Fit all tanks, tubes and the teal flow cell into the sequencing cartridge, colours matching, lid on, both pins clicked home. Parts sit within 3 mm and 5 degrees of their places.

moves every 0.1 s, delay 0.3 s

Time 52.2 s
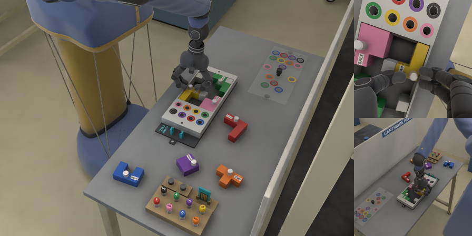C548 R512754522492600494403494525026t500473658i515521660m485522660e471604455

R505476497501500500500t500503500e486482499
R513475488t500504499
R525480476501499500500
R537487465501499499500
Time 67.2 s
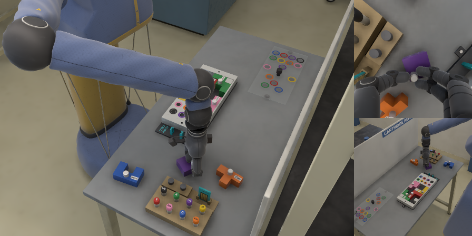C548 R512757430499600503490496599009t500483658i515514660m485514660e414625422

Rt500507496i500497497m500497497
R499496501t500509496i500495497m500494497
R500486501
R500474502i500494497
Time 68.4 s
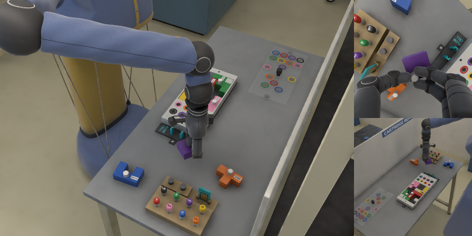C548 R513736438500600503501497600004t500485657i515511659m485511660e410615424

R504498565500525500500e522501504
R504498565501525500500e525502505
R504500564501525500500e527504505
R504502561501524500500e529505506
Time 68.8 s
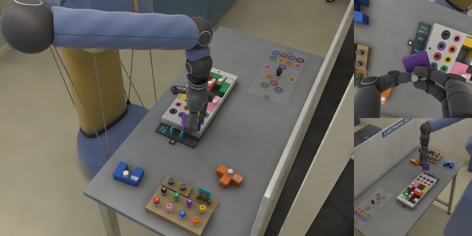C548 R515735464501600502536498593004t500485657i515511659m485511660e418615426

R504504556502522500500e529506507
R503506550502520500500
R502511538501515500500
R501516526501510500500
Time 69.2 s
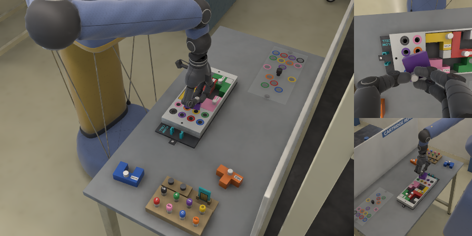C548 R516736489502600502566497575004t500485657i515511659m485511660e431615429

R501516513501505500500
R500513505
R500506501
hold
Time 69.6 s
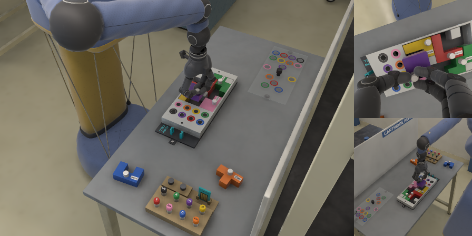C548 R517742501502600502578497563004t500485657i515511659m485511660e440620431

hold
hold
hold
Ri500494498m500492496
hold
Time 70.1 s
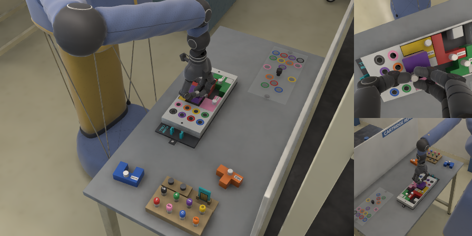C548 R517744501502600502577497563004t500485657i515511659m485511660e441622431

hold
R499501502500500499500
R499504502500500497500
R499506502
R500506501
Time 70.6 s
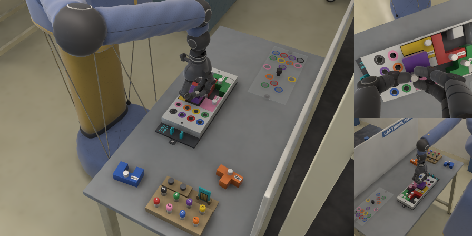C548 R517744501502600502577497563004t500485658i515511660m485511660e441622431

R501506501
R500505502
R500503502e497502497
Re497500498
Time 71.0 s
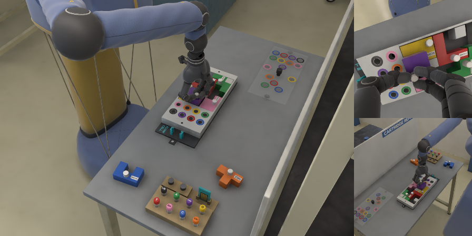C548 R517747501505600503577495563003t500485658i515511660m485511660e440625430

hold
R500498501500500500500
R500498501
hold
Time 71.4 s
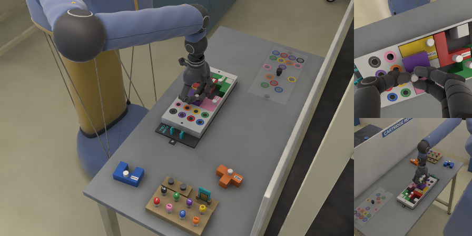C548 R517749501505600503577494563003t500485658i515511660m485511660e440625430

R499502502
R500509502
R500513501
R500512501
R500507501
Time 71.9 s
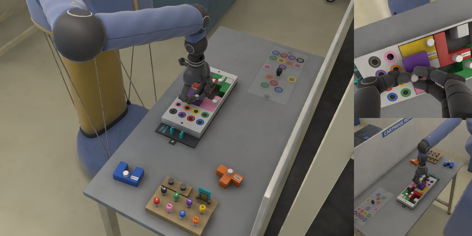C548 R517749501505600503577494563003t500485658i515511660m485511660e440625430

hold
hold
Rt500503499i500497499m500496498
Rt500500499i500499500m500499500
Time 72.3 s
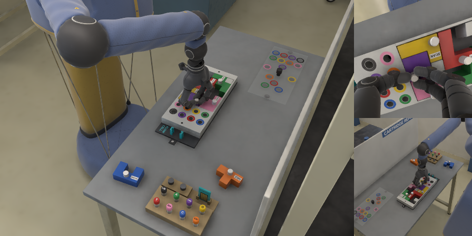C548 R517755501505600503577494563003t500485657i515510660m485511660e441629429

Rt500498500i500501500m500501500
Rt500497500i500503500m500503500
R499499502t500496500i500505500m500504500
Rt500492501i500510500m500509500
Rt500492502i500510500m500509500
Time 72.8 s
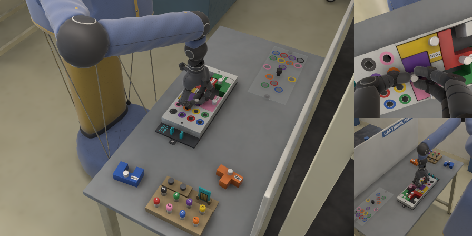C548 R517755501505600503577494563006t500483657i515512660m485512660e441629429

R500499501t500492502i500507500
Ri500502500m500502500
Rt500495502
hold
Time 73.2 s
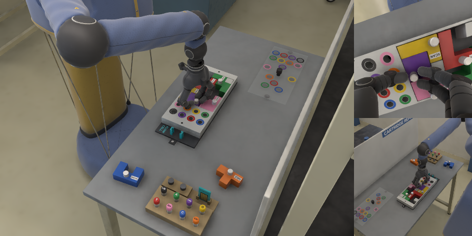C548 R517754501505600503577494563022t500477658i515521660m485521660e441629429

Rt500497502
R500499501t500498502
hold
R499494501t500499502
R499483501t500500502e493491499
R496476496500502500500t500503500e486485498
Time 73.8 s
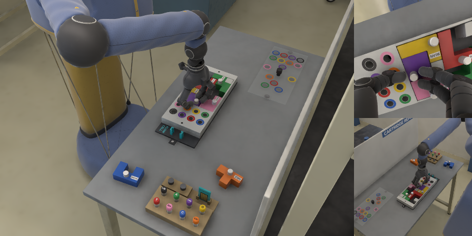C548 R517754501505600503577495563025t500474658i515521660m485521660e441629429

R489475488500506500500t500504499e474485494
R479480475500511500500t500504499e460492489
R470485462500515501500e446498484
R463492453501518501500t500501499e437504484
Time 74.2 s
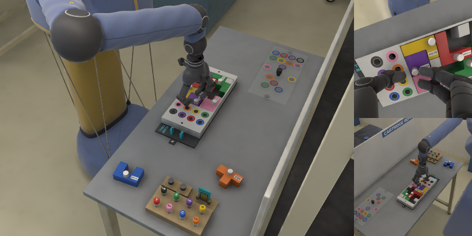C548 R515747500505600503579494561024t500474660i515521660m485521660e439625429

R460496448500520501500e432507485
R459498448500521501500e432509489
R458499448500522502500e433511492
R458498447499521501500e434511496
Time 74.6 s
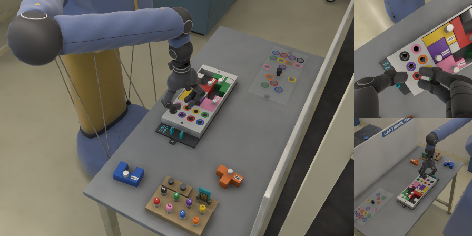C548 R502742482505600502591494541021t500477659i515521660m485521660e417623423

R458498446499521501500e435512499
R457499447499521501500e437514502
R458499447499522501500e443515505
R460499449499521501500e447516506
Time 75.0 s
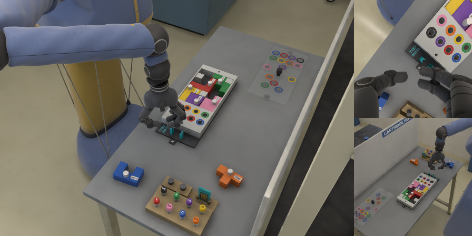C548 R482742455505600501600495507021t500477658i515521660m485521660e380628419

R462500451499519501500e452516507
R467502457499517501500e463514507
R473505465499514501500e472512506
R481507475498510501500e482510504
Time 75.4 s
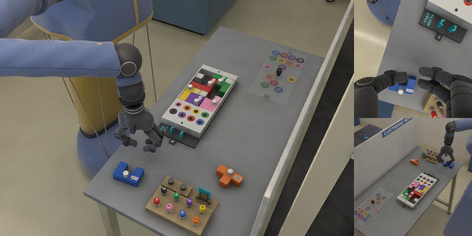C548 R464743433504600500597496476021t500477658i515521660m485521660e356634422

R490509487498505501500e491506502
R496508496499502501500
hold
hold
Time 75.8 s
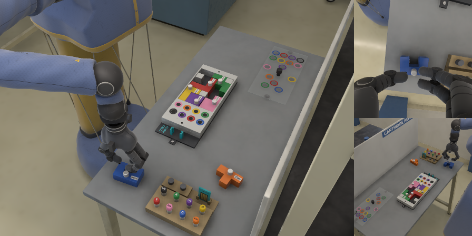C548 R455746421504600499592496461021t500477658i515521660m485521660e348637424

hold
hold
hold
hold
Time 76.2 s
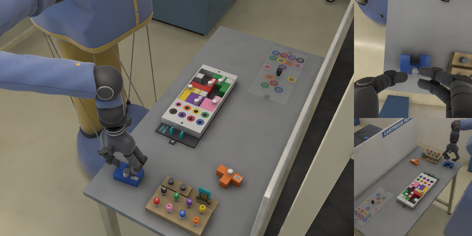C548 R455747420503600499592497461021t500477658i515521660m485521660e348638424

hold
hold
R501498501
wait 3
R501505500
R503512498
R503515498
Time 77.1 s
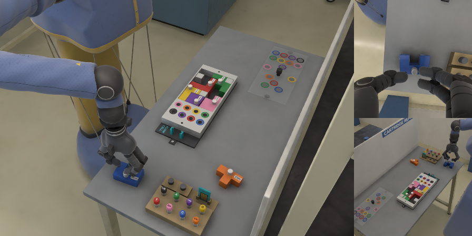C548 R455747420503600499592497461021t500477658i515521660m485521660e348638424

R502515499500500499500
R500512500
R500508501
hold
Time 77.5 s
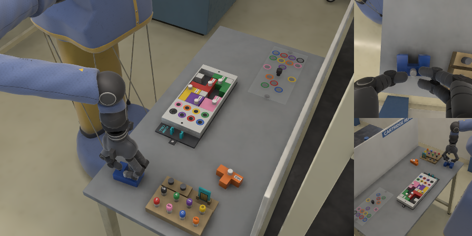C548 R456752419503600499592497461021t500477658i515521660m485521660e350639423

R500500502
hold
hold
Rt500504500i500496500m500496500
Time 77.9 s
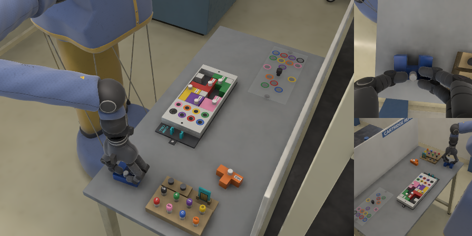C548 R456756419504600499592496461021t500477658i515521660m485521660e350641423

Ri500495500m500495500
Rt500504500m500495500
R500498501t500503500i500495500m500495500
Rt500498500i500495500m500495500
Ri500495500m500495500
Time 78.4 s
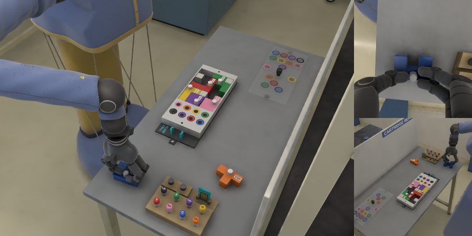C548 R456757419504600499592496461015t500481658i515518660m485518660e350641423

Rt500497500i500495500m500495500
Ri500495500m500495499
Ri500495500m500495499
Rt500503499i500499499m500499499
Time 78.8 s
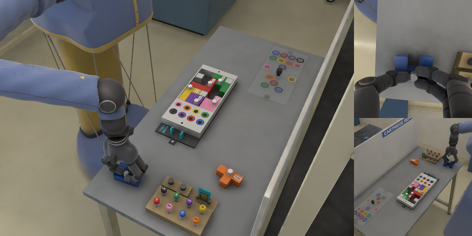C548 R456756419504600499592496461011t500480658i515513660m485513660e350641423

Rt500506498i500498498m500498498
Rt500510496i500497497m500496497
R500496501i500495497m500495497
R500485502t500509496i500493496m500493497
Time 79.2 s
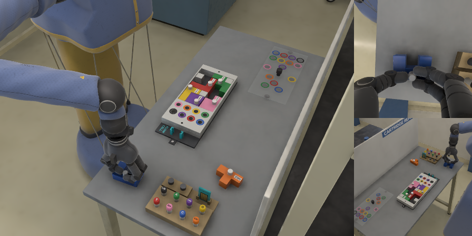C548 R456756419504600499592496461008t500479658i515509660m485509660e350641423

R500472502i500493497e497492502
R500463502e496487503
R501461503
R506467512500497501500e504486501
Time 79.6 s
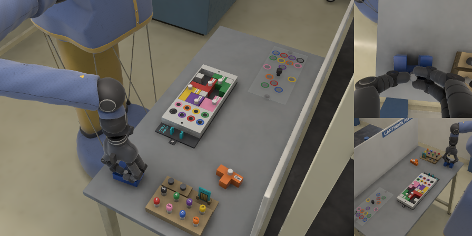C548 R456753419504600499592496461004t500483658i515509659m485509659e349640423

R513475523500492501500e514477500
R523483537500487501500e525476497
R530488548500484501500e535480495
R534494555500481501500e541485493
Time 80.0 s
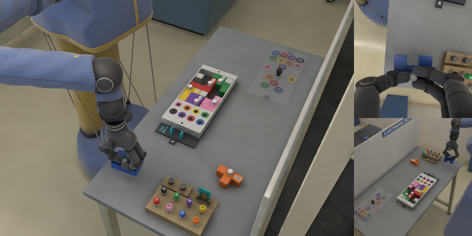C548 R458739422504600499593496464003t500483658i515509660m485509659e351632424

R535497558501480500500e545486495
R535498559501480500500e549486496
R535498560501479500500e555487498
R536498560501479500500e558488500
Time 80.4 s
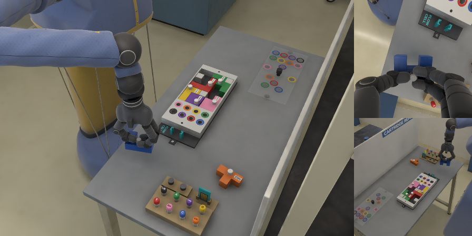C548 R471735442503600499599497488003t500483658i515509660m485509659e369623422

R536499560501479500500e561490503
R537499560501479499500e561491506
R537499561501479499500e563492509
R536498560501480499500e563492513
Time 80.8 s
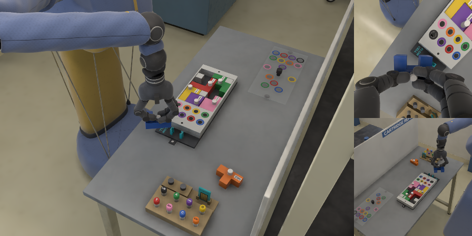C548 R486735468502600500598498519003t500483658i515509660m485509659e396616423

R536499560501480500500e564496515
R536499560501479500500e564497519
R536499560501479499500e562496523
R536499558501480499500e559497526
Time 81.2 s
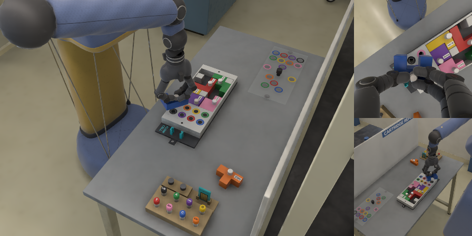C548 R501735493502600500588498547003t500483658i515509660m485509659e426611429

R534500557501481499500e557500528
R531502552501483499500e550503527
R527505546501484499500e544505525
R522511536501487499500e535510519
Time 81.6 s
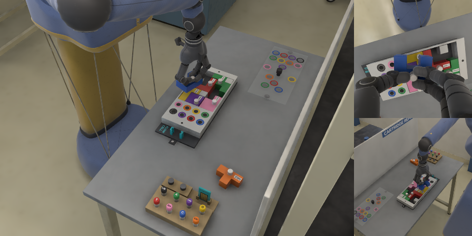C548 R517735518502600502569498572003t500483658i515509660m485509659e455609442

R515516526501491499500e526514513
R508517513e515515505
R502513504
R499507501
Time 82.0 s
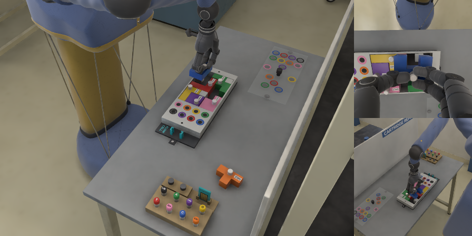C548 R527739536502600503552497585003t500483658i515509660m485509659e472611452

R499502501500500500500
hold
hold
hold
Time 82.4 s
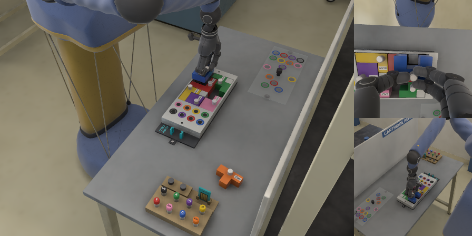C548 R528744538502600503551496586003t500483658i515509660m485509659e474615453

hold
R499499501
R499499501
hold
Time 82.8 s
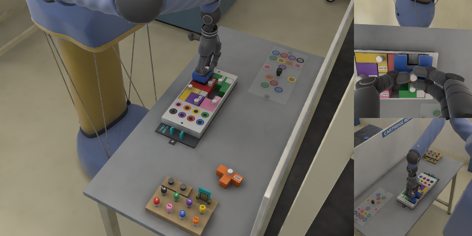C548 R529744538502600503550496586003t500483658i515509660m485509659e474614453

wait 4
R500501502501500500500
R501504502503500500500
R501506502
R501506502
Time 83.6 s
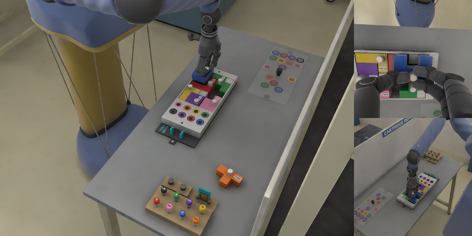C548 R528744538502600503550496586003t500483658i515509660m485509659e473615452

R500506502
R500505502
R500503501
hold
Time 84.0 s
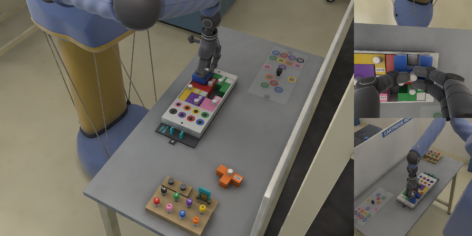C548 R529747538502600506550494586003t500483658i515509660m485509659e473618451

hold
hold
R500505502
R500512502
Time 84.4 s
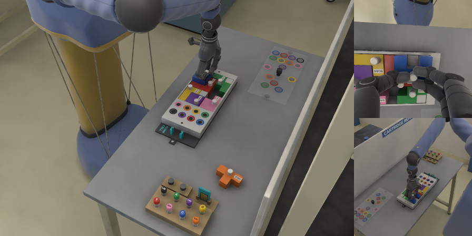C548 R529749538502600506550494586003t500483658i515509660m485509659e474619451

R500513501
R500510501e502507500
R499505501
hold
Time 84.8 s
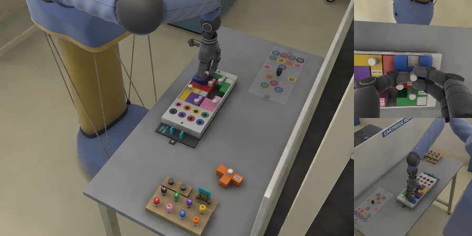C548 R529753538502600506550494586003t500483658i515509660m485509659e475623451

hold
hold
hold
Rt500505497i500498498m500498498
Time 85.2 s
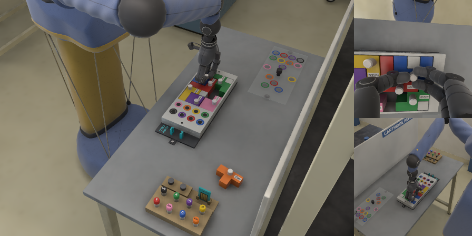C548 R529755538502600506550494586003t500483658i515509659m485508659e475623451

Rt500499500i500506500m500506500
Rt500495501i500511501m500512501
R500499502t500494501i500512501m500512501
Rt500494502i500510501m500511501
Rt500495501i500504500m500504500
hold
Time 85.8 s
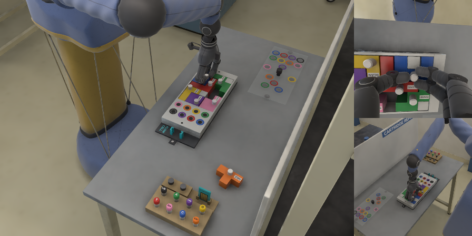C548 R529755538502600506550494586015t500480658i515518660m485518660e475623451

Ri500499500m500499500
Rt500498502
R500499501
hold
R500497501
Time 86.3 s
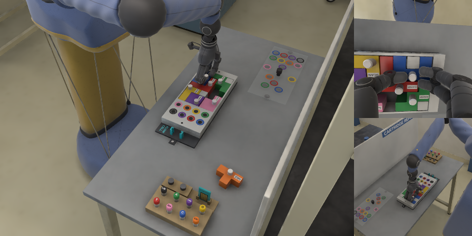C548 R529754538502600506550494586022t500476658i515521660m485521660e475623451

R500488501
R500479499500499500500t500501500
R501475489500497500500t500502499
R503477476500494500500
R505483458500490500500e469487483
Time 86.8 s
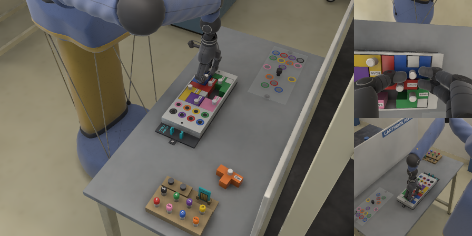C548 R529751538502600506550494586023t500475660i515521660m485521660e475621451

R506490445499488500500e466490481
R507494437499486500500e464493480
R507498434499485500500e467497482
R508498432499485499500e469496485
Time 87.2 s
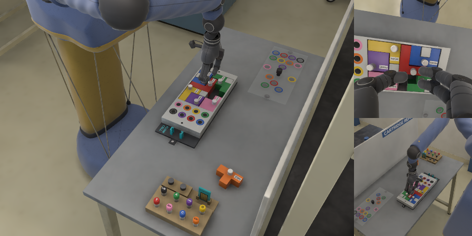C548 R530743524501600506540494591022t500477659i515521660m485521660e465615446

R508498433498485499500
R507498434498485499500
R507498433498485500500
R507499432498485500500e487498495
